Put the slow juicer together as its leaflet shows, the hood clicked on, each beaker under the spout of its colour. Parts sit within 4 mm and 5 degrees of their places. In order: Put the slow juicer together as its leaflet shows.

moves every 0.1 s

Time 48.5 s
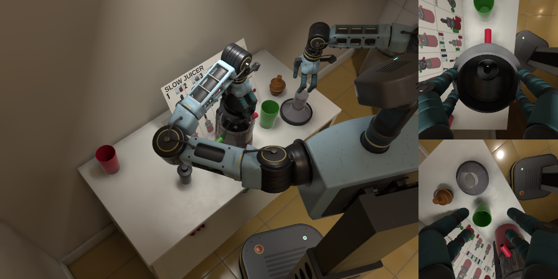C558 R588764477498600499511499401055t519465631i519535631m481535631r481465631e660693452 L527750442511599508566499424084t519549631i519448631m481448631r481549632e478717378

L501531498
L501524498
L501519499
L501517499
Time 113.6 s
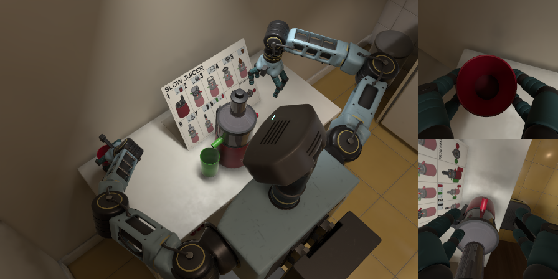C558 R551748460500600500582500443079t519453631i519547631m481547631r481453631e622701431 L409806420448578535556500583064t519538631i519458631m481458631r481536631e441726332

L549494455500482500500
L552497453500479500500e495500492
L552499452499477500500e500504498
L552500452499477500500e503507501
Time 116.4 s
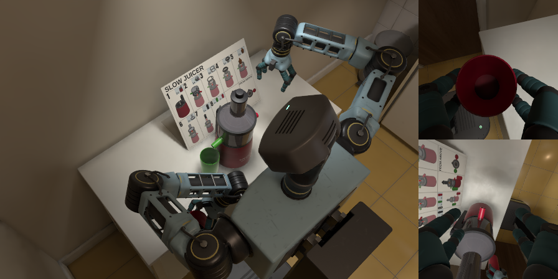C558 R560748467500600500582500443079t519453631i519547631m481547631r481453631e629701437 L495806359443578473458500591064t519538631i519458631m481458631r481536631e460729350

B500458500
B500453500
B500449500
B501445499
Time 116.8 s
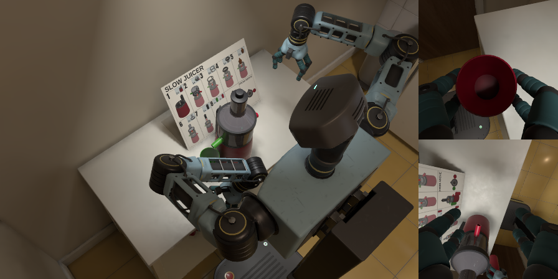C558 R576748481500600500582500443079t519453631i519547631m481547631r481453631e644701450 L510806372443578473458500591064t519538631i519458631m481458631r481536631e475729363

B501442499
B500439500
B500437500
B500436500
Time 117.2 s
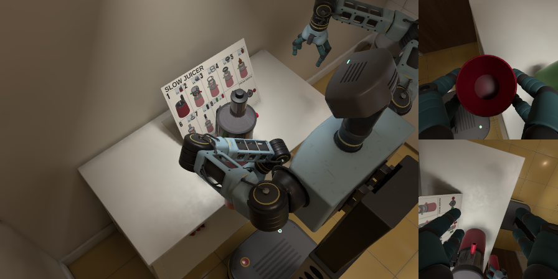C558 R596748498500600500582500443079t519453631i519547631m481547631r481453631e663701467 L530806390443578473458500591064t519538631i519458631m481458631r481536631e494729380

B500437500
B500438500
B501439500
B501440500
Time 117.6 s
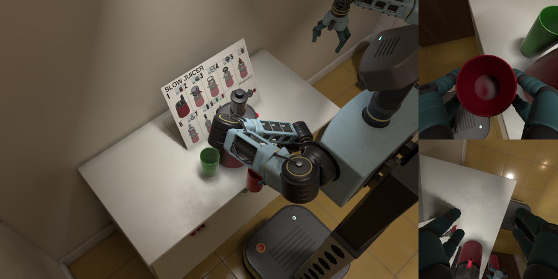C558 R613748513500600500582500443079t519453631i519547631m481547631r481453631e683701484 L548806405443578473458500591064t519538631i519458631m481458631r481536631e514729398

B500443500
B500447499
B500452499
B500457500
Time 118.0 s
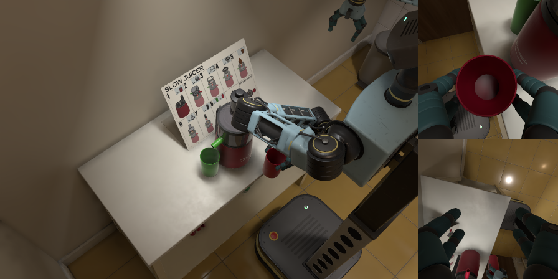C558 R633748530500600500582500443079t519453631i519547631m481547631r481453631e701701499 L567806422443577473458500591064t519538631i519458631m481458631r481536631e532729413

B500462500
B500468500
B500475500
B500481500
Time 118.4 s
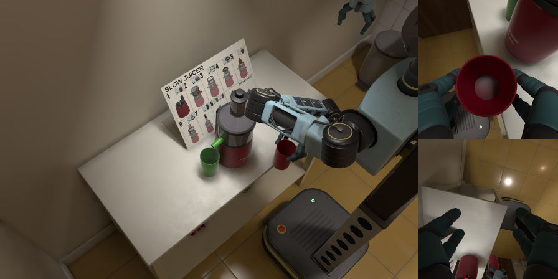C558 R642748538500600500582500443079t519453631i519547631m481547631r481453631e711700508 L577806430443577473458500591064t519538631i519458631m481458631r481536631e542729422

B500488500
B500494500
hold
R499499498
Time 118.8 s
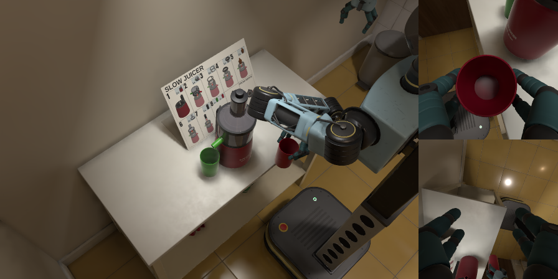C558 R644748540500600500582500443079t519453631i519547631m481547631r481453631e714700510 L578806431443578473458500591064t519538631i519458631m481458631r481536631e545729424

hold
hold
hold
hold
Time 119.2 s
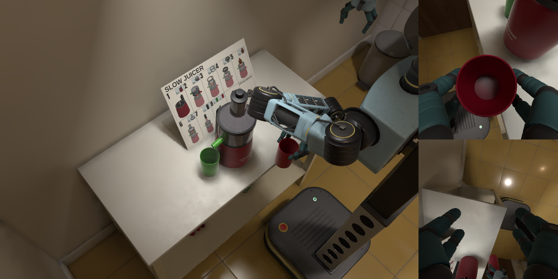C558 R644748540500600500582500443079t519453631i519547631m481547631r481453631e714701510 L578806431443578473458500591064t519538631i519458631m481458631r481536631e545729424

hold
hold
L494500509
L487500520
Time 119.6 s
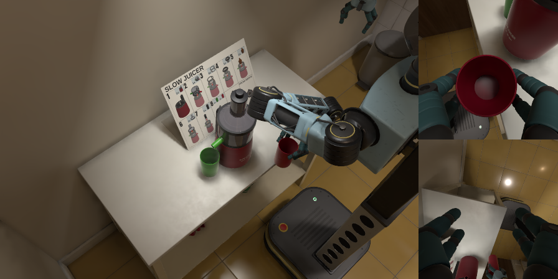C558 R644748540500600500582500443079t519453631i519547631m481547631r481453631e714701510 L577806433443578473458500591064t519538631i519458631m481458631r481536631e545729424

L478499535501500499500
L471499545502500498500
L467499552
L466499555502500498500
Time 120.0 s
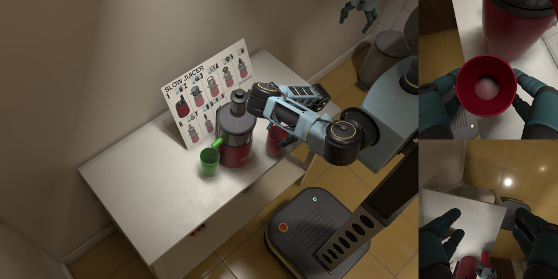C558 R644748540500600500582500443079t519453631i519547631m481547631r481453631e714701510 L569807446444579474458500591064t519538631i519458631m481458631r481536631e544726424

L466499554502500498500
L469499550
L475499539502501498500
L483499527502501499500
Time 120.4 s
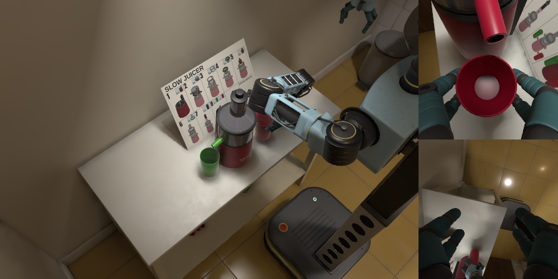C558 R644748540500600500582500443079t519453631i519547631m481547631r481453631e714701510 L558807464446580474457501590064t519538631i519458631m481458631r481536631e545724427

L491499514
L496499505
hold
hold
hold
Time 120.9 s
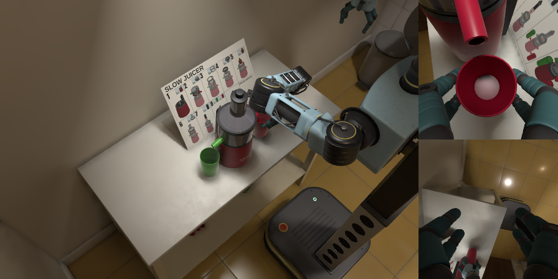C558 R644748540500600500582500443079t519453631i519547631m481547631r481453631e714701510 L556806467446581475458500591064t519538631i519458631m481458631r481536631e546723427

L496502496
L489506491500500501500
L485510488
L486511488
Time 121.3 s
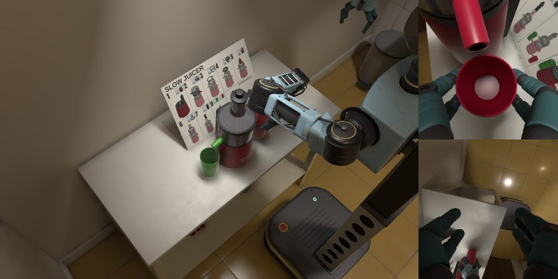C558 R644748540500600500582500443079t519453631i519547631m481547631r481453631e714701510 L553808465446580475458499591064t519538631i519458631m481458631r481536631e544724426

L490511491500500501500
L494511495
L497509497
hold
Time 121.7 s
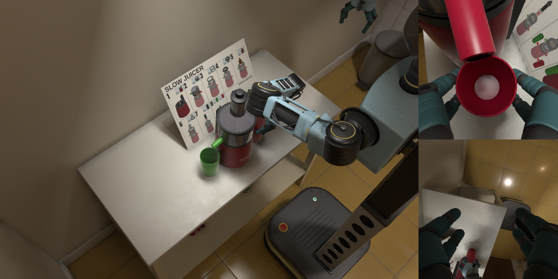C558 R644748540500600500582500443079t519453631i519547631m481547631r481453631e714701510 L551812463445580475458499591064t519538631i519458631m481458631r481536631e544726425

hold
hold
hold
L500500499
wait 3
Lt500492499i500512499m500513499r500488498
Lt500499500i500502500m500502500r500498500
Lt500502500i500498500m500498500r500502500
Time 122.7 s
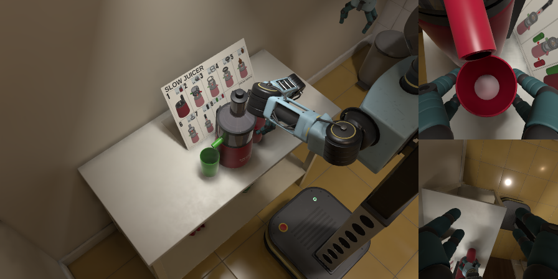C558 R644748540500600500582500443079t519453631i519547631m481547631r481453631e714701510 L551812463445580475458499591066t519539631i519457631m481457631r481537631e544726425

Lt500504500i500496500m500496500r500504500
Lt500508500i500493500m500493500r500510500
Lt500508500i500493500m500493500r500510500
Lt500505500i500498500m500498500r500507500
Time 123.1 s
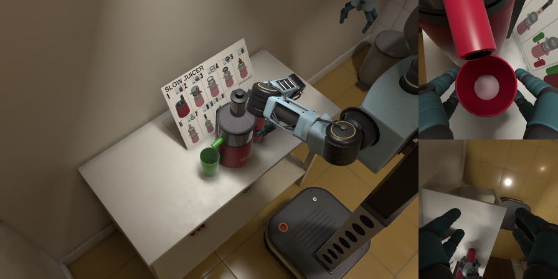C558 R644748540500600500582500443079t519453631i519547631m481547631r481453631e714701510 L551812463445580475458499591080t519547631i519450631m481451631r481546631e544726425

Li500502500m500501500
L503497500
L511492503
L520485508m500501500
L528480511
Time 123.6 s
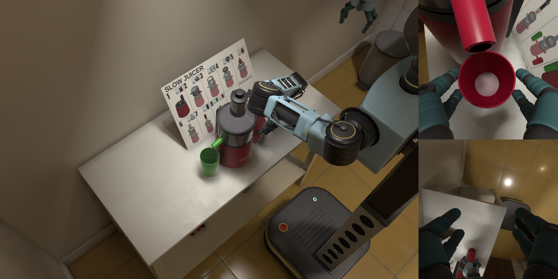C558 R644748540500600500582500443079t519453631i519547631m481547631r481453631e714701510 L553810465445580475458499591079t519547631i519453631m481452631r481547631e545725426

L533474514
L537467516
L537460517
L535454516e519479517
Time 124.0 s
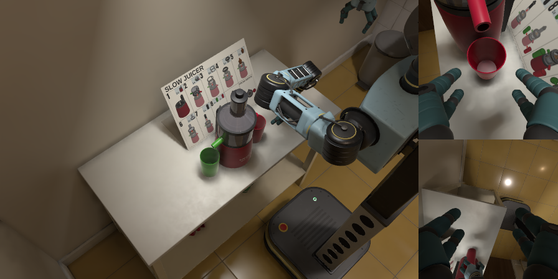C558 R644748540500600500582500443079t519453631i519547631m481547631r481453631e714701510 L565800470445580476458499591078t519547631i519453631m481452631r481547631e551722431

L529455512e519473517
L521463508e515475513
L513475505e509484507
L507487502
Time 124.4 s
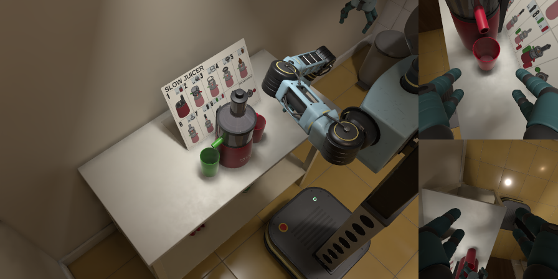C558 R644748540500600500582500443079t519453631i519547631m481547631r481453631e714700510 L573788474445580476458499591078t519547631i519453631m481452631r481547631e556714436

hold
hold
hold
hold
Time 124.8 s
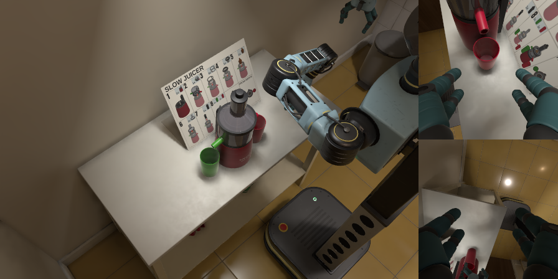C558 R644748540500600500582500443079t519453631i519547631m481547631r481453631e714701510 L574785475445580475458499591078t519547631i519453631m481452631r481547631e556713436

hold
hold
hold
hold
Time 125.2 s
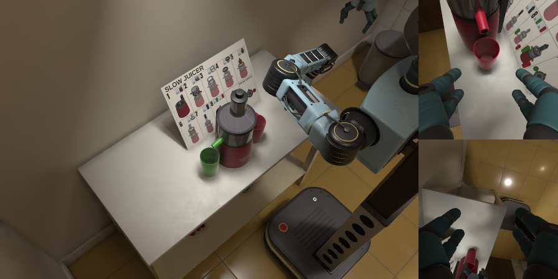C558 R644748540500600500582500443079t519453631i519547631m481547631r481453631e714701510 L574786475445580475458499591078t519547631i519453631m481452631r481547631e556713436

hold
